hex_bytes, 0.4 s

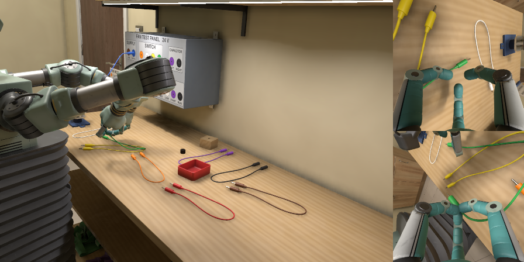R -331 428 1220, -46 75 48, 47 66 -59, 1, tips 0 -6 130, 9 4 133, -9 4 133. L -354 488 1423, -54 80 27, -71 -60 36, 24, tips 0 20 133, 17 -10 133, -17 -10 133. Base. Camera 533, 2 31 95, 100 -5 0

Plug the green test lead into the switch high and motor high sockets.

800800800800800800FFF80080080080080080080080080081B8349BE7FD7658D1D36800800800800800800800800800800800800
